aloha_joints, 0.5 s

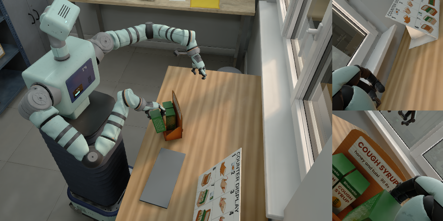R joints 54 18 -55 115 53 -100 78, 409 86 173, 15 11 -98, 79 58 19, 45, tips 12 10 104, 18 67 105, 4 68 105. L joints 44 75 -26 96 106 -72 16, 534 340 261, 9 -5 -99, -86 50 -10, 31, tips 12 -9 91, 13 -69 91, 5 -37 62. Torso joints 324. Base. Camera 849 -740 1161, -30 63 -71, 91 40 -2
[0.767, 1.301, -0.451, 1.684, 1.851, -1.255, 0.278, 0.38, 0.012, -0.009, 0.091, 0.013, -0.069, 0.091, 0.005, -0.037, 0.062, 0.944, 0.316, -0.959, 2.004, 0.920, -1.740, 1.369, 0.56, 0.012, 0.010, 0.104, 0.018, 0.067, 0.105, 0.004, 0.068, 0.105, 0.324, 0.000, 0.000, 0.000]

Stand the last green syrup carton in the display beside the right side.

[0.767, 1.301, -0.451, 1.684, 1.852, -1.255, 0.278, 0.38, 0.012, -0.009, 0.090, 0.012, -0.069, 0.091, 0.005, -0.037, 0.062, 0.996, 0.246, -0.961, 1.798, 0.862, -1.592, 1.282, 0.37, 0.012, 0.022, 0.103, 0.018, 0.060, 0.104, 0.004, 0.063, 0.105, 0.324, 0.000, 0.000, 0.000]
